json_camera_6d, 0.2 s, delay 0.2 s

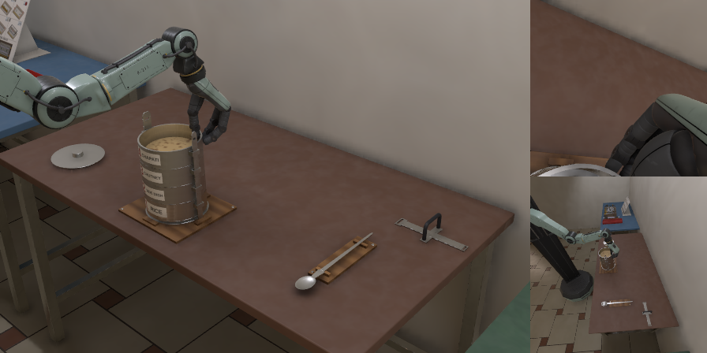R -166 -111 1798, -28 90 34, 90 11 43, 2, tips 19 44 148, 26 66 150, 5 65 149, -17 60 146. Base. Camera 999, -2 -87 -49
{"arm": {"position": [-0.166, -0.111, 1.798], "rotation": [-0.350, -0.424, 0.836, 0.896, 0.111, 0.431], "gripper": 0.002, "thumb": [0.019, 0.044, 0.148], "index": [0.026, 0.066, 0.150], "middle": [0.005, 0.065, 0.149], "ring": [-0.017, 0.060, 0.146]}, "base": [0.000, 0.000, 0.000]}

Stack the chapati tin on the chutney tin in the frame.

{"arm": {"position": [-0.166, -0.111, 1.797], "rotation": [-0.350, -0.424, 0.836, 0.895, 0.112, 0.431], "gripper": 0.016, "thumb": [0.020, 0.038, 0.149], "index": [0.027, 0.073, 0.150], "middle": [0.005, 0.074, 0.149], "ring": [-0.017, 0.073, 0.146]}, "base": [0.000, 0.000, 0.000]}
